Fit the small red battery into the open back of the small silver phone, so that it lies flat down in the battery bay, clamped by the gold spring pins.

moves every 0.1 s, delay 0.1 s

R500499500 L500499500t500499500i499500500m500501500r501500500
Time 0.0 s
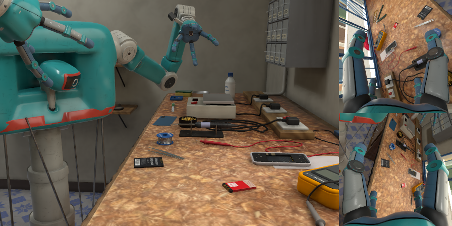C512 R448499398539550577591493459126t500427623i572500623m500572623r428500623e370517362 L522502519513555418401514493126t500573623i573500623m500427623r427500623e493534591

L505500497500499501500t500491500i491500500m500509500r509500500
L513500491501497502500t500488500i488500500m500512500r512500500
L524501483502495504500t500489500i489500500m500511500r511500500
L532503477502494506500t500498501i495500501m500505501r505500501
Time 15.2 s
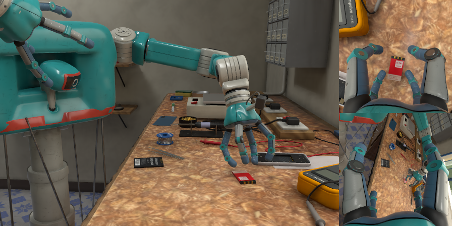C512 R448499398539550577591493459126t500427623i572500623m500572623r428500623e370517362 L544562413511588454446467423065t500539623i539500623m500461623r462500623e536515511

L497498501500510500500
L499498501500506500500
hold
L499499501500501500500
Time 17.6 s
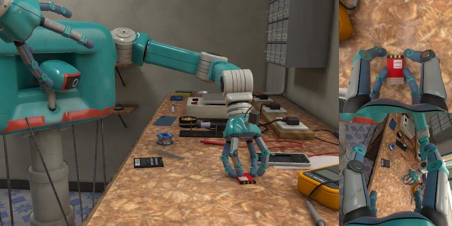C512 R448499398539550577591493459126t500427623i572500623m500572623r428500623e370517362 L543570414504588453435467432047t500529623i529500623m500469623r469500623e535518512

Lt500488496i484500494m500519494r519500494
hold
Lt500495499i493500498r518500494
Lt500499500i499500500m500517494r517500494
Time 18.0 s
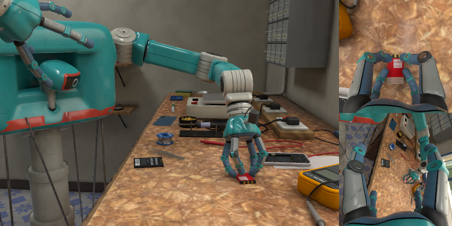C512 R448499398539550577591493459126t500427623i572500623m500572623r428500623e370517362 L543570414504588453435467432034t500518619i515500618m500470623r470500623e535518512

L499501502t500509504i512500506m500504500r504500500
Lm500505500r505500500
L500500501i510500504r506500500
L500495501m500506500
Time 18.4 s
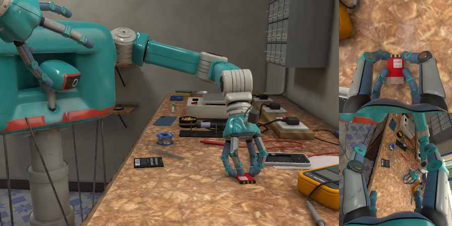C512 R448499398539550577591493459126t500427623i572500623m500572623r428500623e370517362 L543569415504588453435467432042t500525623i524500623m500470624r470500624e535518513

L500490501m500507499r507500499
L500486501m500507499r507500499
L499485501m500508498r508500498
L499490501
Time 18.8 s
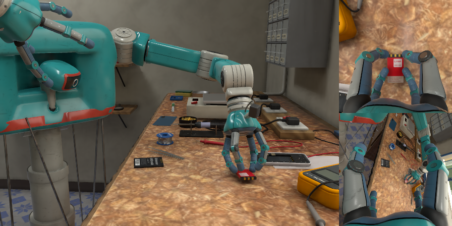C512 R448499398539550577591493459126t500427623i572500623m500572623r428500623e370517362 L543565415504588453435467432042t500526623i526500623m500470624r470500625e536516513

L499495500m500509497r509500497
Lm500510497
Lr510500497
L500498501500499500500m500511496r511500496
L502495503500496500500
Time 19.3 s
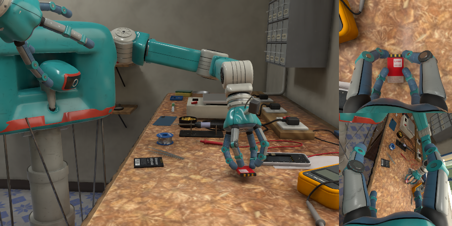C512 R448499398539550577591493459126t500427623i572500623m500572623r428500623e370517362 L543564415504588453435467431042t500526623i526500623m500470624r471500624e536516513

L505491505500493500500m500512496
L509488508500489500500r512500495
L511486510500486500500m500513495r513500495
L512485511500484500500
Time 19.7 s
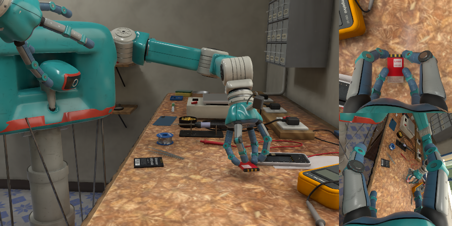C512 R448499398539550577591493459126t500427623i572500623m500572623r428500623e370517362 L546561417510588454445467424042t500526623i526500623m500470624r470500624e536513515

L513485512500483500500m500514495r514500495
L513488512500482500500m500515495
L514491512500482500500m500515494r515500494
L513494512500482500500m500516494r516500494
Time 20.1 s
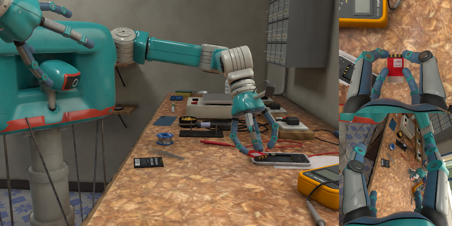C512 R448499398539550577591493459126t500427623i572500623m500572623r428500623e370517362 L552556422522588458467467412042t500526623i526500623m500470624r470500624e537510518

L513496513500482500500
L513496513500482499500m500517494r517500494
L513496513500483500500m500517493r517500493
L513497512501483500500m500518493r518500493
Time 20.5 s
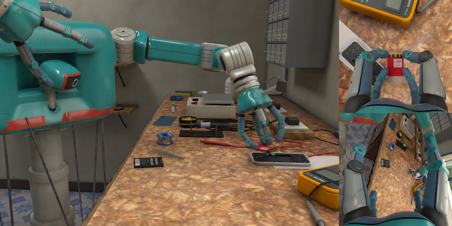C512 R448499398539550577591493459126t500427623i572500623m500572623r428500623e370517362 L558555427532588465491466406042t500526623i526500623m500470624r470500624e537509519

L513497512501482500500r519500493
L512497512500482500500m500519493
L512496513500482500500m500520492r520500492
L513498514500482500500
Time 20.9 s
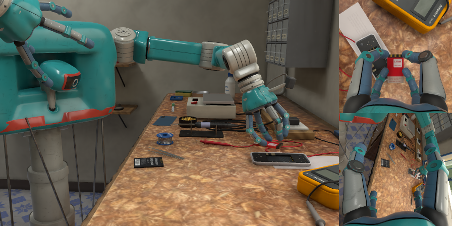C512 R448499398539550577591493459126t500427623i572500623m500572623r428500623e370517362 L565554432540588475517467407042t500526623i526500623m500470624r470500624e538509519

L513501513500482500500m500521492r521500492
L512505513500482500500m500521491r521500491
L512508513501483500500m500522491r522500491
L511509512501484500500
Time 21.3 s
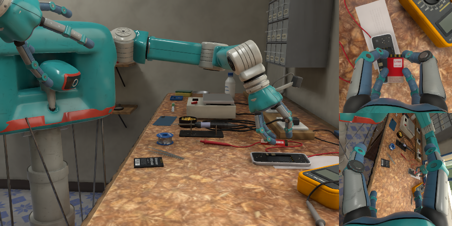C512 R448499398539550577591493459126t500427623i572500623m500572623r428500623e370517362 L571555438545588487541467415042t500526623i526500623m500470624r470500624e537510518

L510508511500486499500m500523490r523500491
L507506509500489499500r523500490
L504504506500492500500m500524490r524500490
L502501503m500524489
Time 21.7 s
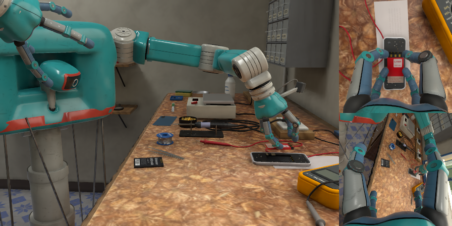C512 R448499398539550577591493459126t500427623i572500623m500572623r428500623e370517362 L575559442547588496556467424042t500526623i526500623m500470624r470500624e537512516

Lm500525489r525500489
hold
Lm500526488r526500489
L499500501
L499505500501502500500m500527488r527500488
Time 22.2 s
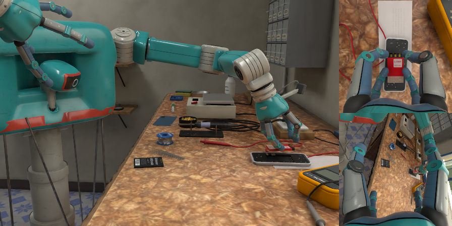C512 R448499398539550577591493459126t500427623i572500623m500572623r428500623e370517362 L575560443547588497558467426042t500526623i526500623m500470624r470500624e537512516

L499511499502505500500m500527487
L500513499502505500500m500528487r528500487
L500510500m500528486
L499505500501501500500m500529486r529500487
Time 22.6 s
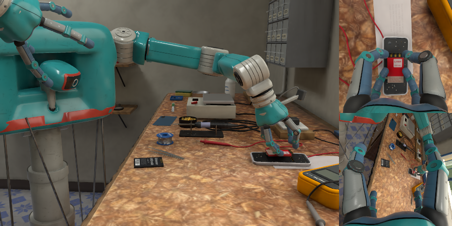C512 R448499398539550577591493459126t500427623i572500623m500572623r428500623e370517362 L575565442547588497554469422042t500526623i526500623m500470624r470500624e536514516

Lr529500486
Lm500530485r530500486
hold
Lr531500485
L499499500501500500500m500531484
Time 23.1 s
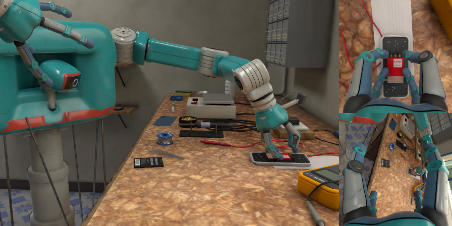C512 R448499398539550577591493459126t500427623i572500623m500572623r428500623e370517362 L575566442547588497553469421042t500526623i526500623m500470624r470500624e536514515

L499500500502500499500r532500485
L500501500m500532483r532500484
L500501501r533500484
L500501501r533500483
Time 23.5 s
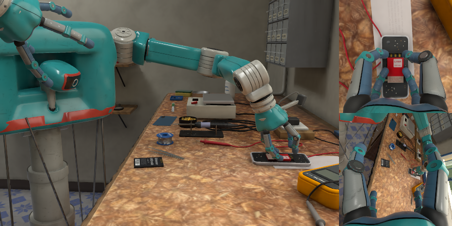C512 R448499398539550577591493459126t500427623i572500623m500572623r428500623e370517362 L575567442547588499553470421042t500526623i526500623m500470624r470500624e536514514

L499501501m500533482r534500483
L499501501r534500482
L499502501m500534482
Lm500534481r535500482
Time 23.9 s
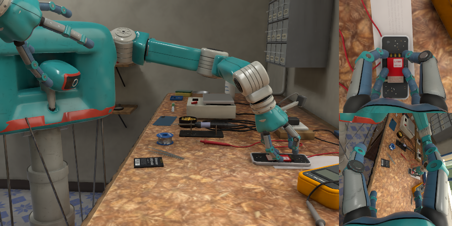C512 R448499398539550577591493459126t500427623i572500623m500572623r428500623e370517362 L575567442548588499553470421042t500526623i526500623m500470624r471500624e536515514

Lm500535481r535500481
hold
Lm500535480r536500480
Lt500505500i505500500m500532482r532500482
Lt500513500i513500500m500524486r525500486
Lt500518500i518500500m500517490r517500490
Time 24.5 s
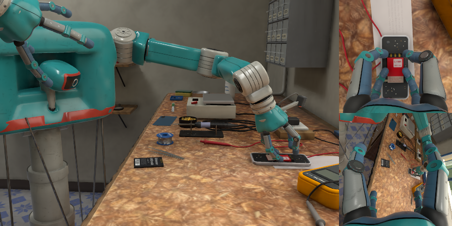C512 R448499398539550577591493459126t500427623i572500623m500572623r428500623e370517362 L575567442548588499553470421048t500532623i531500623m500470623r471500623e536515514

Lm500514491r515500491
Lm500512493r512500493
Lm500510495r510500494
L499499501m500507497r507500496
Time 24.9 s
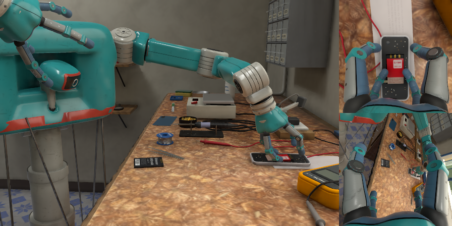C512 R448499398539550577591493459126t500427623i572500623m500572623r428500623e370517362 L575568442547588499553470421062t500545623i544500623m500469620r470500620e536515514

Lm500505498r505500498
Lm500503499r502500499
Lm500499500r499500500
Lm500497501r497500501
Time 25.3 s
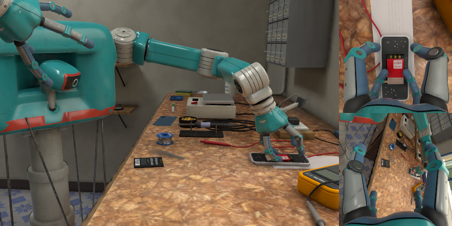C512 R448499398539550577591493459126t500427623i572500623m500572623r428500623e370517362 L575568442547588499553471421062t500545623i545500623m500469620r469500620e536515514

Lm500494502r494500502
Lm500492502r492500502
Lm500490502r490500502
Lm500488502r489500502
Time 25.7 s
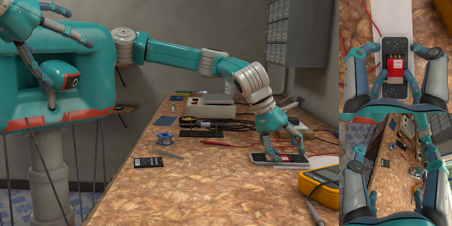C512 R448499398539550577591493459126t500427623i572500623m500572623r428500623e370517362 L575567441547588499553470421065t500545623i545500623m500466621r465500621e536515514

Lm500487502r488500502
Lm500486502r488500502
Lm500486502r487500502
Lm500486501r487500501
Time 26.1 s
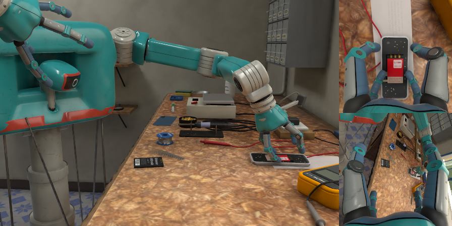C512 R448499398539550577591493459126t500427623i572500623m500572623r428500623e370517362 L575566441548588498553470421072t500545623i545500623m500460622r460500623e536514514

Lm500486501r488500501
Lm500486501r488500501
Lm500486501
Lr489500500
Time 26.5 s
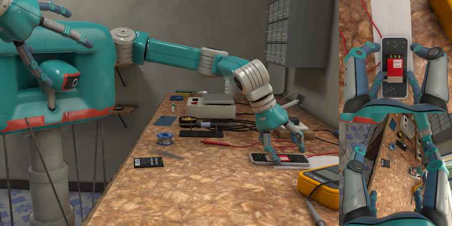C512 R448499398539550577591492459126t500427623i572500623m500572623r428500623e370517362 L575566441547588498553470421075t500545623i545500623m500457623r456500623e536514514

Lm500487500r489500500
L500505502m500487500
hold
L500504502m500489500r502500500
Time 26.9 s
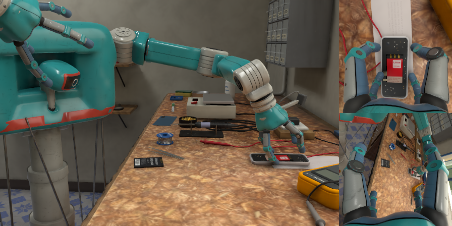C512 R448499398539550577591493459126t500427623i572500623m500572623r428500623e370517362 L575566441547588499553471420078t500545623i545500623m500454623r447500624e536514514

L500503503r507500500
L500501503r508500500
L500500502m500491500
L500499502
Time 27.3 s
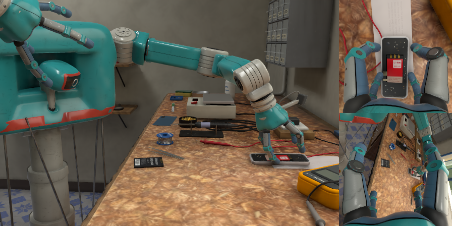C512 R448499398539550577591493459126t500427623i572500623m500572623r428500623e370517362 L575566441547588499553471420081t500545623i545500623m500451623r454500624e536514514

Lm500494500
Lm500496500
Lm500504500
Lm500507500
